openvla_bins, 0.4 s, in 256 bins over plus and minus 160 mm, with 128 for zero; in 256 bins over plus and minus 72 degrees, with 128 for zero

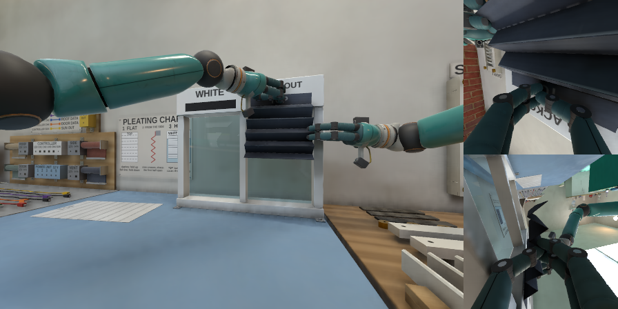R 211 -55 460, -99 -6 12, -11 -9 -99, 0, tips 0 -3 143, 12 2 145, -12 1 145. L 135 -170 517, 80 5 59, -59 0 81, 0, tips 0 1 140, 12 -5 146, -12 -6 146. Base. Head 0 0. Camera 982, 0 -100 0

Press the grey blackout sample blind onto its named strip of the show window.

128 128 128 128 128 128 0 128 128 128 128 128 128 128 128 128 129 128 131 128 128 128 0 128 132 130 128 126 129 128 125 130 128 128 128 128 128
